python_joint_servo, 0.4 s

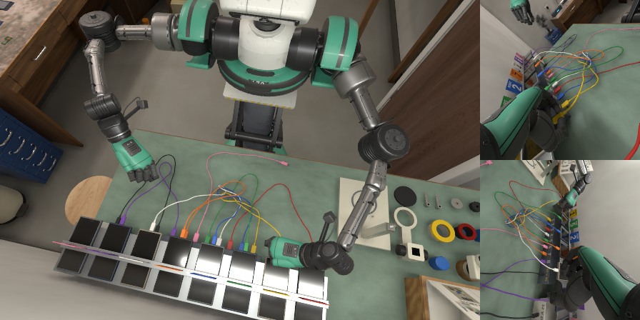R joints 94 86 -81 120 97 -54 -39, 476 -282 235, 34 -16 -93, 43 90 0, 14, tips 17 27 106, 18 67 107, 6 44 74, -10 40 66, -22 39 59. L joints 81 36 -76 61 113 -74 -79, 589 155 115, 7 -4 -100, 9 100 -3, 1, tips 19 -34 106, 19 -56 108, 6 -45 62, -10 -43 56, -22 -42 51. Torso joints 263. Base. Camera 671 56 909, -41 -9 -91, -20 98 0
right.servo_j([1.643, 1.494, -1.419, 2.089, 1.686, -0.939, -0.679])
right.gripper.move(0.014)
right.move_thumb(0.017, 0.027, 0.106)
right.move_index(0.018, 0.067, 0.107)
right.move_middle(0.006, 0.044, 0.074)
right.move_ring(-0.010, 0.040, 0.066)
right.move_little(-0.022, 0.039, 0.059)
left.servo_j([1.408, 0.627, -1.320, 1.063, 1.977, -1.290, -1.375])
left.gripper.move(0.001)
left.move_thumb(0.019, -0.034, 0.106)
left.move_index(0.019, -0.056, 0.108)
left.move_middle(0.006, -0.045, 0.062)
left.move_ring(-0.010, -0.043, 0.056)
left.move_little(-0.022, -0.042, 0.051)
torso.move(0.263)
base.move(0.000, 0.000, 0.000)

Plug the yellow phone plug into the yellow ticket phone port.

right.servo_j([1.642, 1.494, -1.419, 2.088, 1.686, -0.939, -0.680])
right.move_thumb(0.017, 0.026, 0.106)
right.move_middle(0.007, 0.044, 0.074)
left.servo_j([1.407, 0.627, -1.320, 1.063, 1.971, -1.276, -1.341])
left.gripper.move(0.000)
left.move_thumb(0.020, -0.045, 0.102)
left.move_index(0.021, -0.044, 0.101)
left.move_middle(0.006, -0.045, 0.063)
left.move_ring(-0.011, -0.044, 0.055)
